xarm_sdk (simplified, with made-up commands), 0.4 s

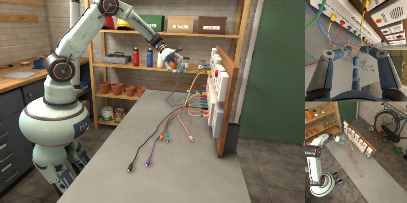R 534 282 232, 68 -42 -60, -19 -89 41, 25, tips 0 -21 147, 18 10 146, -18 10 146. Base. Camera 621 -855 477, -19 91 -36, 98 22 3
arm.set_servo_cartesian([534.0, 282.4, 232.0, 145.9, -43.7, 13.2])
arm.set_gripper_position(149)
arm.move_thumb(0.0, -20.6, 146.6)
arm.move_index(17.6, 10.0, 146.4)
arm.move_middle(-17.7, 10.3, 146.2)
base.move(0.0, 0.0, 0.0)

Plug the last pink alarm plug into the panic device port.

arm.set_servo_cartesian([481.3, 282.1, 179.4, 146.0, -42.8, -4.8])
arm.set_gripper_position(150)
arm.move_thumb(0.0, -20.1, 146.9)
arm.move_index(17.6, 9.7, 146.7)
arm.move_middle(-17.8, 10.4, 146.2)
